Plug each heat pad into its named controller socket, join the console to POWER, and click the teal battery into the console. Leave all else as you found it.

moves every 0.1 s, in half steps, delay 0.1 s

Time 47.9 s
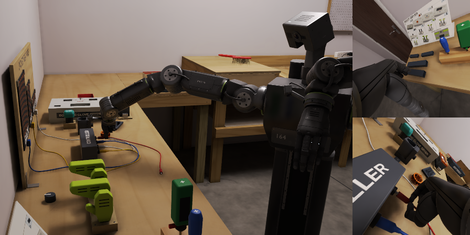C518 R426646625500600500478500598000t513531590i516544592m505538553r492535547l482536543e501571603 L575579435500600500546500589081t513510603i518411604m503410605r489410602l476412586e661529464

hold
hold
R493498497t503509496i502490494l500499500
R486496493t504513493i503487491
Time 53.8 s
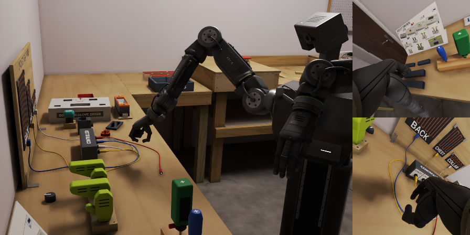C518 R471631580500600500401500512007t515525591i515553591m505537562r492534555l482533550e538532603 L561579425500600500561500580081t513510603i518411604m503410605r489410602l476412586e651529437

B538541436
B531534447
B522525462
B512514479
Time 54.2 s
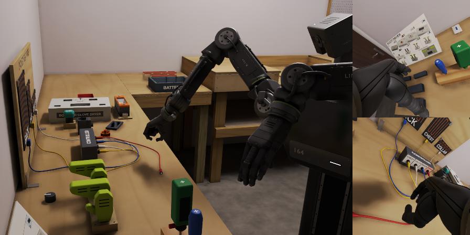C518 R484631585500600500405500530007t515525591i515553591m505537562r492534555l482533550e555532596 L543579416500600500574499567081t513510603i518411604m503410605r489410602l476412586e635529413

hold
hold
hold
hold
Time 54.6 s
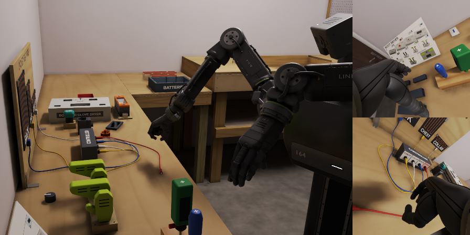C518 R487631587500600500406500533007t515525591i515553591m505537562r492534555l482533550e558532594 L540579416500600500577500564081t513510603i518411604m503410605r489410602l476412586e631529408

hold
hold
hold
hold
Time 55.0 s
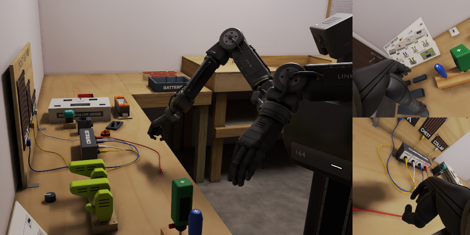C518 R487631587500600500406500533007t515525591i515553591m505537562r492534555l482533550e558532594 L540579416500600500577500564081t513510603i518411604m503410605r489410602l476412586e631529408

hold
hold
hold
R504504486500492500500
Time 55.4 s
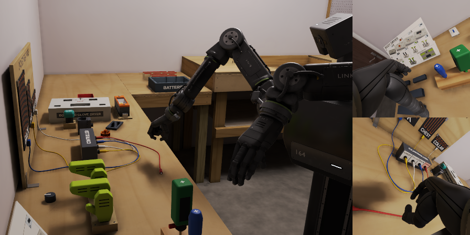C518 R487632587500600500406500533007t515525591i515553591m505537562r492534555l482533550e558532594 L540579416500600500577500564081t513510603i518411604m503410605r489410602l476412586e631529408

R507510472500482500500
R508518451500470500500
R510526436500460500500
R512530428500456500500
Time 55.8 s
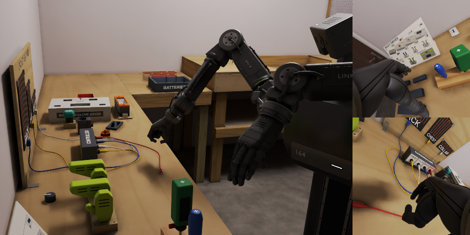C518 R487634582500600500403500523007t515525591i515553591m505537562r492534555l482533550e557533595 L540579416500600500577500564081t513510603i518411604m503410605r489410602l476412586e631529408

R512534428499454502500
R511536434499458502500
R510538447499462502500
R508540460498472499500
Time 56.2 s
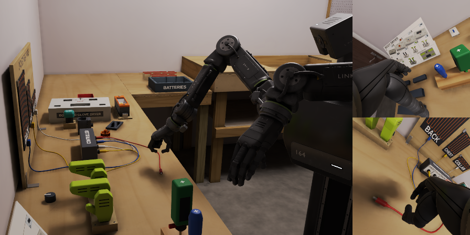C518 R489640570500600500400500498007t515525591i515553591m505537562r492534555l482533550e555539599 L540579416500600500577500564081t513510603i518411604m503410605r489410602l476412586e631529408

R507540472498482499500
R505530485
hold
hold
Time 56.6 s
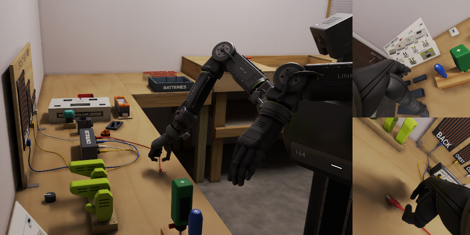C518 R489646566500600500401500487007t515525591i515553591m505537562r492534555l482533550e552547601 L540579416500600500577500564081t513510603i518411604m503410605r489410602l476412586e631529408

hold
hold
R503514499502500501500
R504530500
R504540500
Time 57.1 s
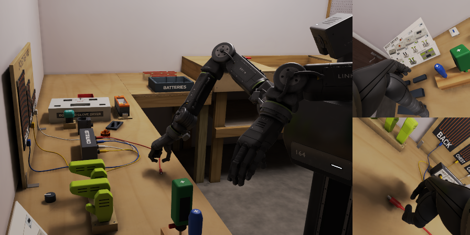C518 R489646566500600500401500487007t515525591i515553591m505537562r492534555l482533550e552547602 L540579416500600500577500564081t513510603i518411604m503410605r489410602l476412586e631529408

R504538500
R504530500
R502522501
hold
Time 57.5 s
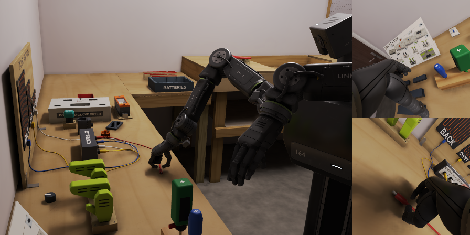C518 R490653566500600500401500487007t515525591i515553591m505537562r492534555l482533550e550553603 L540579416500600500577500564081t513510603i518411604m503410605r489410602l476412586e631529408

hold
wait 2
R504498502t499502499i500498500
Rt500504499i501495500
hold
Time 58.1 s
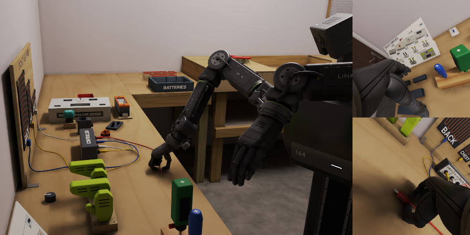C518 R490655566500600500401500487006t515526591i515553591m505537562r492534555l482533550e549555603 L540579416500600500577500564081t513510603i518411604m503410605r489410602l476412586e631529408

Rt500503500i501495500
Rt500502500i500495500
R502496501t499502500i500495500
R502486501t500503500i501495500
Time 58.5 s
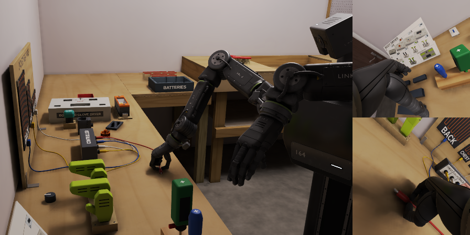C518 R490655566500600500401500487000t515529590i516547592m505537562r492534555l482533550e549555604 L540579416500600500577500564081t513510603i518411604m503410605r489410602l476412586e631529408

R504470502500504500500t500500499i500499499
R505448504500514500500t501503498i501497497m500500498r500500499l500500499
R507430508500524500500t501505496i501496496m500500497r500500497l501500498
R513422515500534500500t501505497
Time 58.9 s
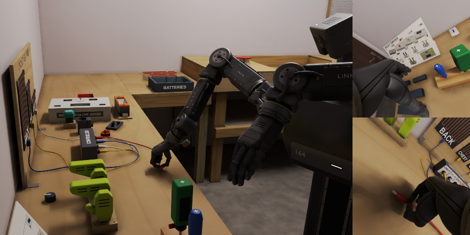C518 R490650567500600501400500491000t515530590i516545591m506537562r492534555l482533550e552549602 L540579416500600500577500564081t513510603i518411604m503410605r489410602l476412586e631529408

R516420523500538500500t501506498i501495498m500500497l501500498e534430479
R520426532500542500500m500500497r500500498l500500498e537432478
R522430537500542500500i500495498r500500498l500500498e540436477
R525440541500538500500i500494497m500500497r500500498l500500498e539444479
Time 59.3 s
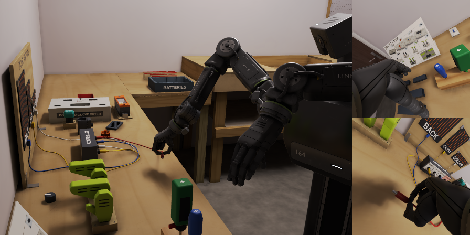C518 R492637571500600500401500513000t515531590i517544591m506537558r492534552l483533547e558538599 L540579416500600500577500564081t513510603i518411604m503410605r489410602l476412586e631529408

R523448540500534500500r500500498l500500498e536452480
R523458535500528500500e531460481
R517466530500524500500m500500498r500500498l500501498e524468483
R513478519500516500500e515480487
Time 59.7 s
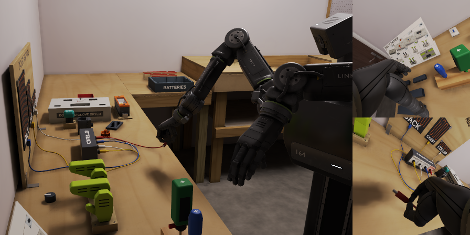C518 R495629576500600500405500530000t515531590i516544592m506537555r492534550l482533545e563532597 L540579416500600500577500564081t513510603i518411604m503410605r489410602l476412586e631529408

hold
Rm500501498r500501499l500501499
hold
hold
